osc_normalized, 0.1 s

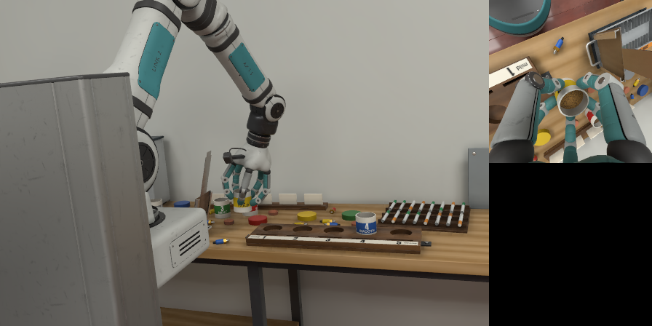R 555 -10 106, 0 36 -93, 96 24 10, 43, tips 0 -29 145, 28 -10 146, 18 24 146, -17 24 146, -29 -9 146. Base. Camera -591 -510 427, 91 38 -18, 37 -92 -9

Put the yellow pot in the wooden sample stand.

[0.003, -0.135, 0.017, -0.007, -0.001, -0.103, 0.64, 0.000, 0.000, 0.000, 0.000, 0.000, 0.000, 0.000, 0.000, 0.000, 0.000, 0.000, 0.000, 0.000, 0.000, 0.000, 0.000, 0.000, 0.000]
